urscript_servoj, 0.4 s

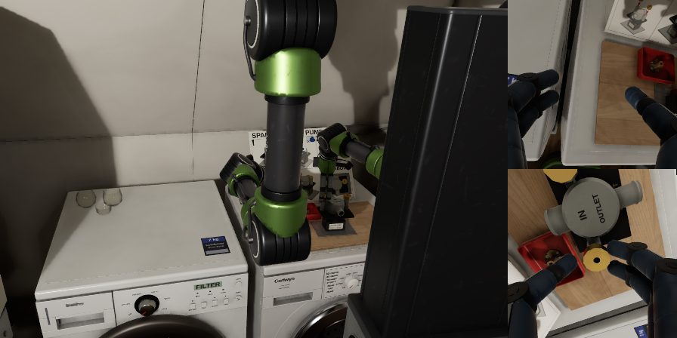R joints -18 22 69 -21 -59 -143, 635 -69 136, -4 1 -100, -98 21 4, 30, tips 0 -24 145, 12 23 146, -12 23 146. L joints 6 -9 102 57 -61 65, 563 174 184, 67 -6 -74, 13 -97 19, 67, tips 0 43 145, 12 -41 146, -12 -42 147. Torso joints 837. Base. Camera -576 375 772, 91 -15 -40, -15 -99 3
servoj([-0.3216, 0.3870, 1.1989, -0.3691, -1.0319, -2.5018]) # right
rq_move(194) # right
set_thumb([0.000, -0.024, 0.145]) # right
set_index([0.012, 0.023, 0.146]) # right
set_middle([-0.012, 0.023, 0.146]) # right
servoj([0.1089, -0.1505, 1.7856, 0.9927, -1.0621, 1.1386]) # left
rq_move(119) # left
set_thumb([0.000, 0.043, 0.145]) # left
set_index([0.012, -0.041, 0.146]) # left
set_middle([-0.012, -0.042, 0.147]) # left
set_torso([0.837])
set_base([0.000, 0.000, 0.0000])

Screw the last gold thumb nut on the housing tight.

servoj([-0.3214, 0.3877, 1.1975, -0.3690, -1.0317, -2.5013]) # right
rq_move(213) # right
set_thumb([0.000, -0.019, 0.145]) # right
set_index([0.012, 0.022, 0.146]) # right
set_middle([-0.012, 0.017, 0.146]) # right
rq_move(118) # left
set_index([0.012, -0.042, 0.147]) # left
set_middle([-0.012, -0.043, 0.147]) # left
set_base([0.000, 0.000, -0.0003])
